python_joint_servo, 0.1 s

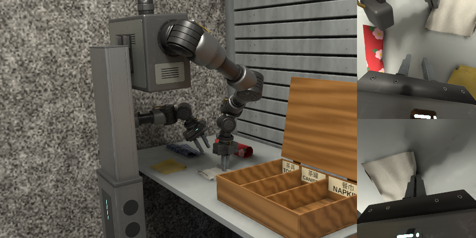R joints 59 -5 -112 67 -62 -18 72, 394 6 14, -6 1 -100, 100 1 -6, 3. L joints -14 7 -16 116 -14 -75 -59, 380 154 81, 40 -15 -90, -91 -1 -41, 30. Torso joints 930. Base. Camera -636 -1492 639, 46 86 -21, 87 -48 -6
right.servo_j([1.028, -0.084, -1.950, 1.169, -1.074, -0.311, 1.256])
right.gripper.move(0.003)
left.servo_j([-0.241, 0.120, -0.285, 2.026, -0.246, -1.307, -1.030])
left.gripper.move(0.030)
torso.move(0.930)
base.move(0.000, 0.000, 0.000)

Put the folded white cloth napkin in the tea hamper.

right.servo_j([1.025, -0.083, -1.951, 1.173, -1.073, -0.315, 1.258])
right.gripper.move(0.000)
left.servo_j([-0.241, 0.119, -0.284, 2.026, -0.247, -1.308, -1.030])
